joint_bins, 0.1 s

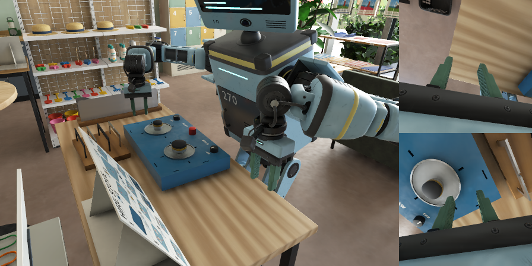R joints 109 64 -88 122 92 -92 -12, 398 -294 147, 0 1 -100, 94 -35 0, 39. L joints 142 83 -110 125 101 -100 45, 340 403 216, 0 1 -100, 6 -100 -1, 46. Torso joints 476. Base. Camera 745 779 614, -46 -76 -46, -86 52 0

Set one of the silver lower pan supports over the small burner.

127 125 129 112 127 127 103 84 128 128 128 128 128 128 128 106 128 128 128 128
